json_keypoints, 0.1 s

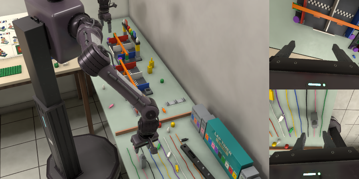R 45 -591 906, 6 23 -97, -97 26 1, 49. L 548 346 974, 0 0 -100, -18 -98 0, 110. Base. Camera -514 -1220 1963, 49 59 -64, 75 -66 -3
{"right": {"points": [38.1, -618.6, 1023.0, 78.1, -599.5, 906.3, 11.9, -581.6, 906.7]}, "left": {"points": [547.7, 345.5, 1093.7, 535.8, 281.6, 973.7, 559.4, 409.5, 973.7]}, "base": [0.0, 0.0, 0.000]}

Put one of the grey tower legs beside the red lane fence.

{"right": {"points": [31.2, -628.1, 1013.9, 71.6, -608.8, 897.4, 5.4, -590.7, 897.7]}, "left": {"points": [547.9, 345.6, 1093.8, 536.1, 281.6, 973.8, 559.6, 409.5, 973.7]}, "base": [-0.1, -0.1, 0.000]}
